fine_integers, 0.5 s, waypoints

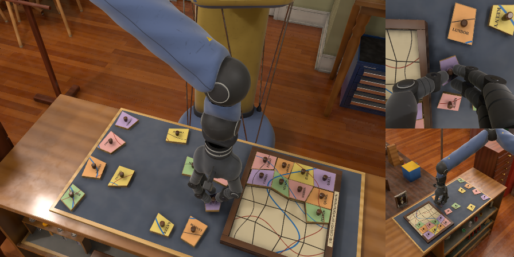R 828 -130 851, 0 0 -100, -40 -92 0, 5, tips 0 -14 175, 15 15 177, -15 13 177. Base. Camera 1330 -193 1646, -68 1 -74, 1 100 0
82766,-13026,85091,-30740,6332,-48,487,0,-1361,17539,1517,1472,17737,-1517,1279,17736,0,0,0

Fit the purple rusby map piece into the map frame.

83873,-5040,88091,-26848,16328,-10,0,0,-893,17376,1517,1011,17634,-1517,1022,17631,3,0,-2
